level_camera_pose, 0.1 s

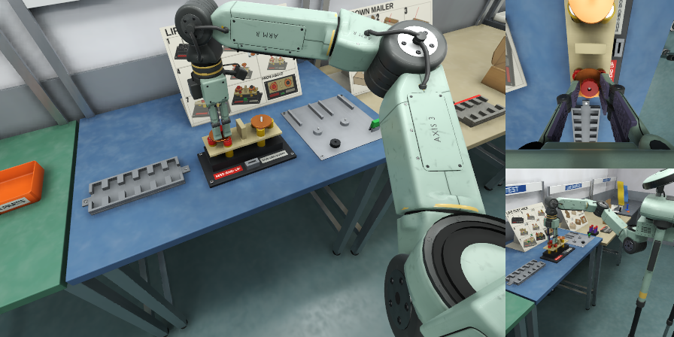R -108 400 510, 0 100 0, 41 0 -91, 34. Base. Camera 517, -4 74 67, 100 5 0
R473600377500600500541500409034 B500500500

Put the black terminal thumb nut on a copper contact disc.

R473598377500600500541500409034
